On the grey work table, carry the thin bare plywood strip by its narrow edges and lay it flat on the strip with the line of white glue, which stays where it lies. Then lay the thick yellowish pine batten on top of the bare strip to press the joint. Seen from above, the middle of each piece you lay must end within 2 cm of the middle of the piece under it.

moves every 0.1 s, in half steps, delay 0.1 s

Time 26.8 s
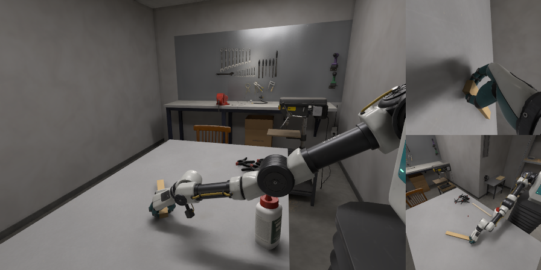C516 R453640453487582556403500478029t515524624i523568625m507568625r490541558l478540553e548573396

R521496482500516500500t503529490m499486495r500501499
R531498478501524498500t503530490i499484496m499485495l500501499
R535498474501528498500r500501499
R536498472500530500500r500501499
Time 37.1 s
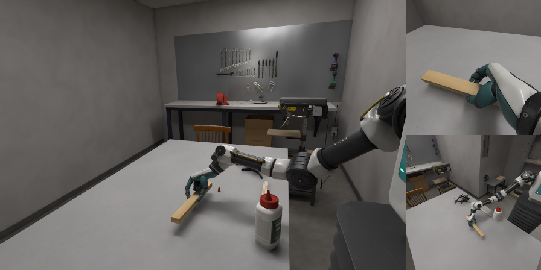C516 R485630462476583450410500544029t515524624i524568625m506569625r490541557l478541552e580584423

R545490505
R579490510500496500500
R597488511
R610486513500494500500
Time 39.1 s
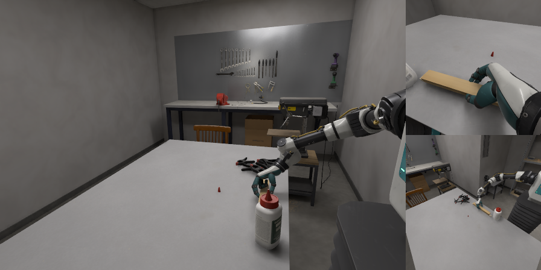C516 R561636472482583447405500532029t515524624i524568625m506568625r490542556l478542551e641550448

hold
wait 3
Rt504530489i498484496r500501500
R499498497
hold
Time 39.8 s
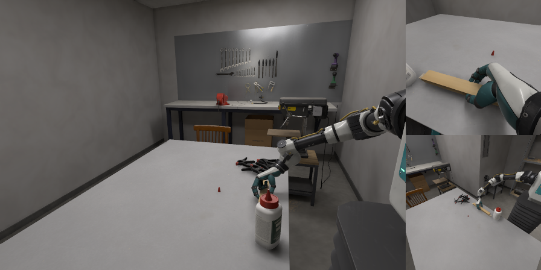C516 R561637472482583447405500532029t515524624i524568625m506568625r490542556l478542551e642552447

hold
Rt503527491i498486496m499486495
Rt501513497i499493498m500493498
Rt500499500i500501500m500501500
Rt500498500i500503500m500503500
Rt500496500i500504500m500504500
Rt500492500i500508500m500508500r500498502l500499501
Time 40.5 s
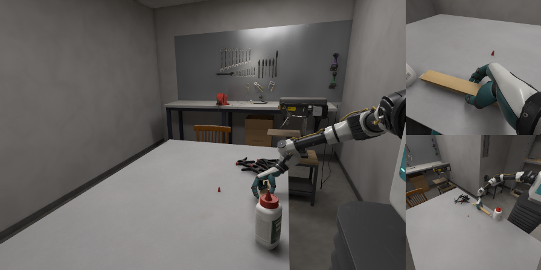C516 R561637472482583447405500532033t515522624i524570625m506570625r490543556l478542551e641552447

Rt500493500i500506500m500506500r500499504l501498505
Rt500497500r500497505l500499503
Rt500499500i500502500m500502500r500499507l501499506
R499488497t500498500i500503500m500503500l501499505
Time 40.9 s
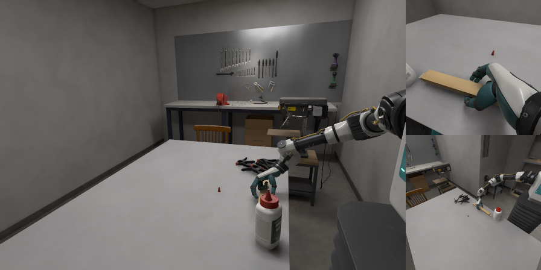C516 R561637472482583447405500532047t515515624i524577625m506577625r490541560l478540554e642552447

R498474499l501499505
R488452500r500500502
R476434503l500500501
R459426507
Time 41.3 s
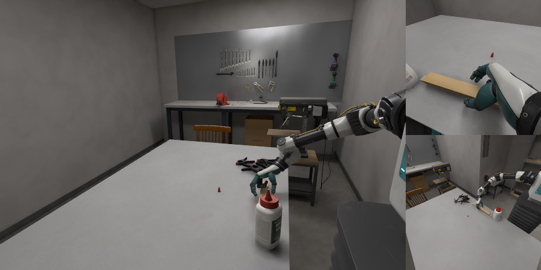C516 R560633472482583447405500532051t515514624i524580625m506580625r490540566l479539560e641546449

R448426512
R446438511l500500499
R457450508
R473470503
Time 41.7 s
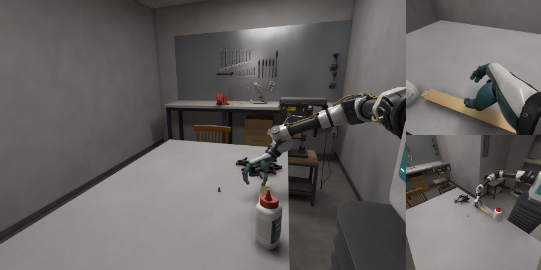C516 R551619474482583447405500532052t515513624i524580625m506580625r490540566l479539560e637539452

R488484500
hold
hold
hold
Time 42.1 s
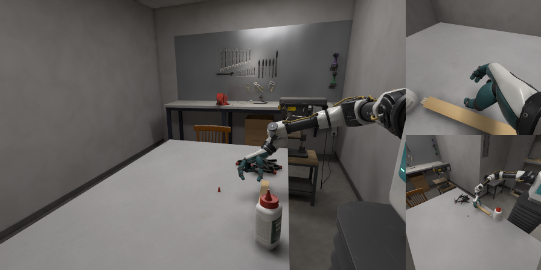C516 R547616475482583447405500532052t515513624i524580625m506580625r490540566l478539559e637541452

hold
hold
hold
hold
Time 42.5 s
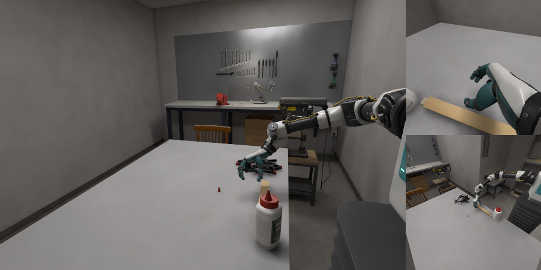C516 R547616475482583447405500532052t515513624i524580625m506580625r490540566l478539559e637541452

hold
hold
hold
hold
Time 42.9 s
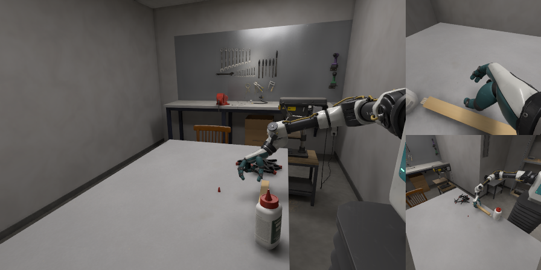C516 R547616475482583447405500532052t515513624i524580625m506580625r490540566l478539559e637541452

done
